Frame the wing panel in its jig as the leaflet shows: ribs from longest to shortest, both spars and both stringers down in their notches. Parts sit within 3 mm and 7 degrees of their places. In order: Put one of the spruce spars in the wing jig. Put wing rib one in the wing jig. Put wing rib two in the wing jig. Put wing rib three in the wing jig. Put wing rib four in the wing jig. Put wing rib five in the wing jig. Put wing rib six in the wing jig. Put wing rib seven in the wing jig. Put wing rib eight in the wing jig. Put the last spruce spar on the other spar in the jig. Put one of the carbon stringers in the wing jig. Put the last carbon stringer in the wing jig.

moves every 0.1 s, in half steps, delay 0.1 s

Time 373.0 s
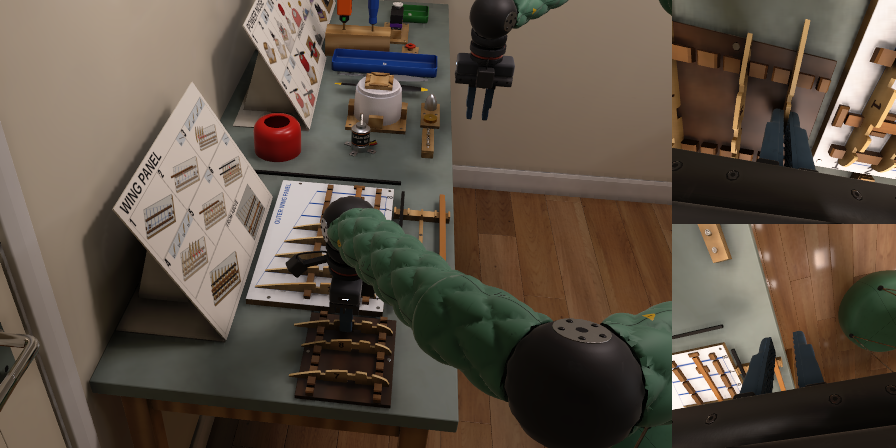C538 R577682574500600499599500489021e678618650 L509720460500600500512500599003e558624350

hold
hold
L502474500
L503448504e500482510
L502430524e496472523
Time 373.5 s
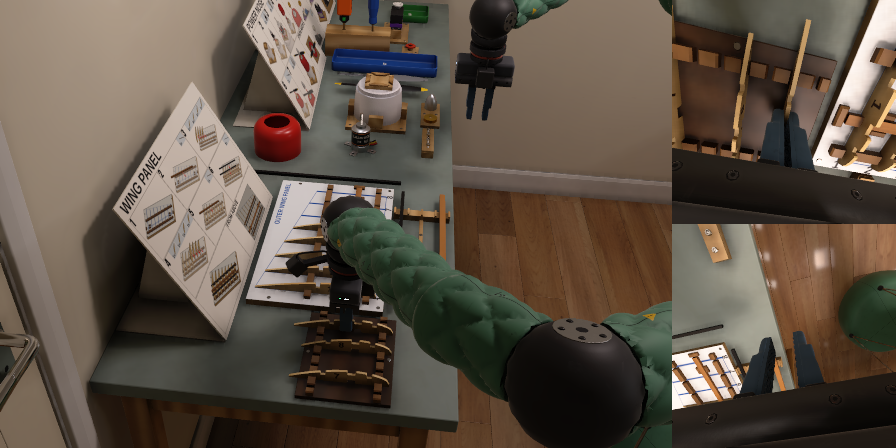C538 R577682574500600499599500489021e678618650 L509719460500600500512500599003e558624350

L503432548e486472545
L502452579e473478574
L502478599e462492596
L501496609e460502607
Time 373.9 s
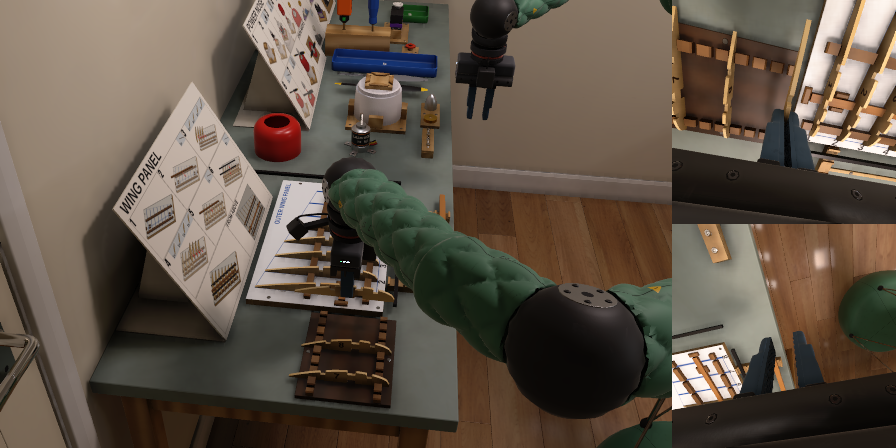C538 R577682574500600499599500489021e678618650 L509707469500600500512500599003e557617357

L501498609e465504608
L504496611e468506607
L506494611e471508611
L503496607e475512612
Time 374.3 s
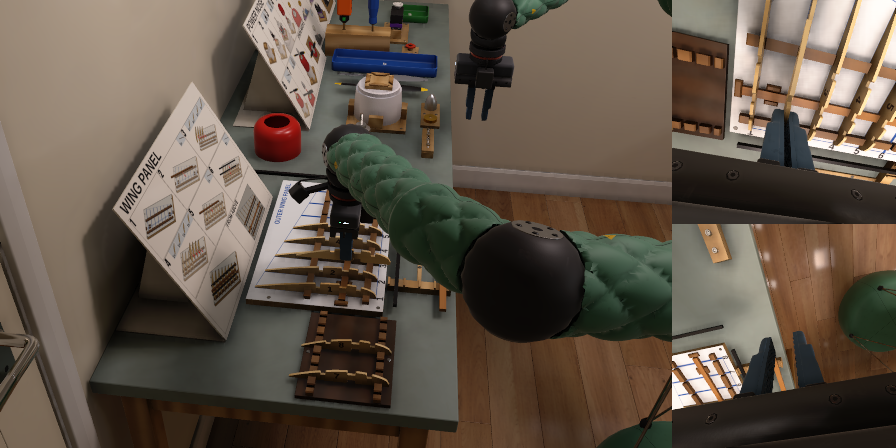C538 R577682575500600499599500489021e678618650 L509706493500600500512500599003e550616378

L501496609e480516613
L501498608e484520613
L503498605e488520612
L502502599502498502500e491522609
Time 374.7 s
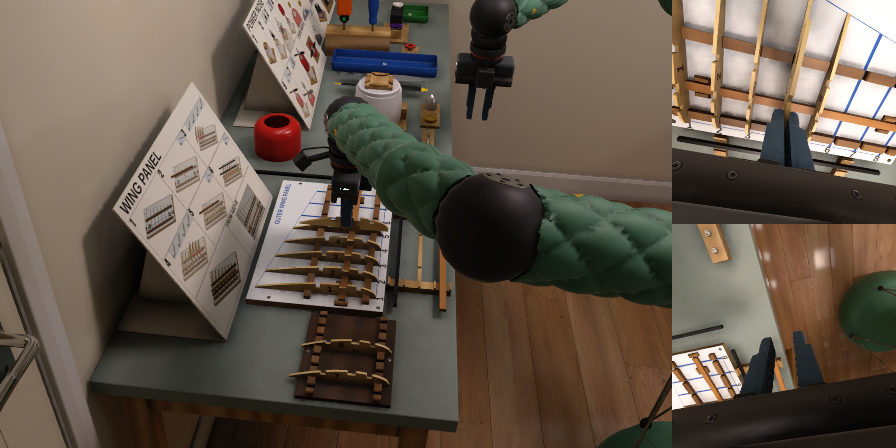C538 R577682575500600499599500489021e678618650 L509706516500600500512500599003e546616399

L502506591e495526598
L503522562e495534576
L503536538
L500534512
